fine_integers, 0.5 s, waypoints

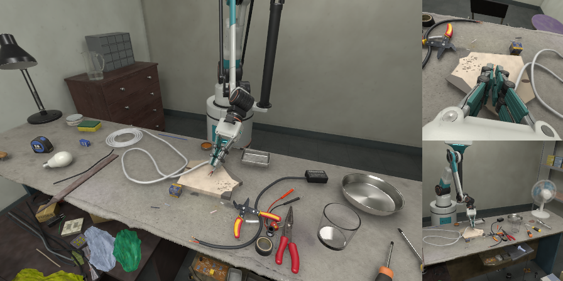R 607 175 65, 77 -8 -63, -11 -99 0, 6. Camera 1151 417 521, -77 -37 -53, -42 91 -1
60735,17486,6547,27930,-1476,13209,644

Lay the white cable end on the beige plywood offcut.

60904,17401,5138,28015,-1469,13142,2559
